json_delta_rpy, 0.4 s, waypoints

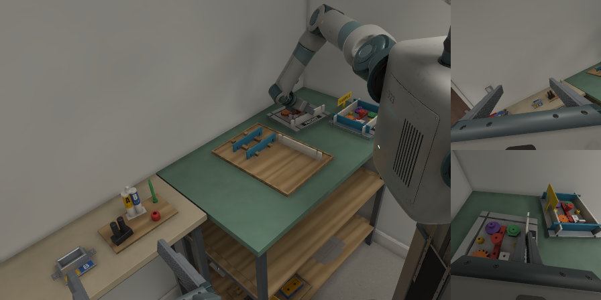R 69 -844 55, -65 -40 -64, -53 85 0, 5. L 651 224 469, 57 -82 -7, -79 -53 -30, 128. Base. Camera 473 556 901, 1 -81 -59, -99 6 -9

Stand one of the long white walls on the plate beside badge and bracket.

{"right": {"position": {"x": -1.6, "y": -0.9, "z": -1.5}, "rotation": {"roll": -0.1, "pitch": 0.1, "yaw": 0.1}, "grip": 0.00}, "left": {"position": {"x": 0.0, "y": 0.1, "z": -0.1}, "rotation": {"roll": -0.1, "pitch": 0.1, "yaw": 0.0}}, "base": {"forward": 0.0, "left": 0.1, "turn_left": 0.0}}
